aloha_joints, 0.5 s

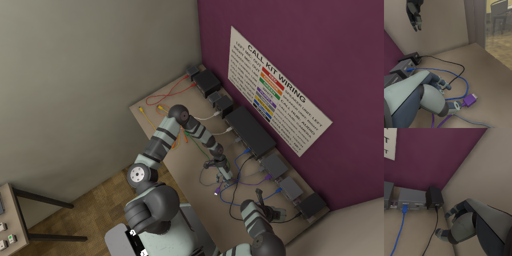R joints 138 9 32 128 54 16 61, 477 -183 208, 17 16 -97, 71 -71 1, 17, tips 12 19 104, 13 60 105, 6 37 63, -8 34 56. L joints 102 31 30 104 -4 -23 -72, 370 70 67, -46 -19 -87, -38 93 0, 20, tips 13 -17 104, 13 -62 105, 6 -37 62, -9 -34 55. Torso joints 807. Base. Camera 181 -154 1411, 16 39 -91, 84 -54 -9
[1.785, 0.534, 0.531, 1.823, -0.077, -0.394, -1.260, 0.25, 0.013, -0.017, 0.104, 0.013, -0.062, 0.105, 0.006, -0.037, 0.062, -0.009, -0.034, 0.055, 2.400, 0.162, 0.566, 2.229, 0.937, 0.273, 1.066, 0.21, 0.012, 0.019, 0.104, 0.013, 0.060, 0.105, 0.006, 0.037, 0.063, -0.008, 0.034, 0.056, 0.807, 0.000, 0.000, 0.000]

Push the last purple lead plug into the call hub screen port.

[1.672, 0.533, 0.517, 1.801, -0.128, -0.306, -1.288, 0.11, 0.013, -0.023, 0.104, 0.013, -0.053, 0.106, 0.006, -0.037, 0.061, -0.009, -0.034, 0.055, 2.399, 0.162, 0.566, 2.228, 0.937, 0.273, 1.066, 0.21, 0.013, 0.019, 0.104, 0.013, 0.060, 0.105, 0.006, 0.037, 0.063, -0.008, 0.034, 0.056, 0.807, 0.000, 0.000, 0.000]
